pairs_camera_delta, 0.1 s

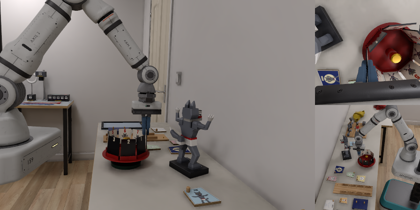R -47 106 877, -4 99 13, -97 -1 -23, 2. Camera 351, 5 -99 -13

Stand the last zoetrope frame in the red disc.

position x=+0 y=+6 z=+2 rotation rx=+0.0 ry=+0.1 rz=+0.0 grip=-2
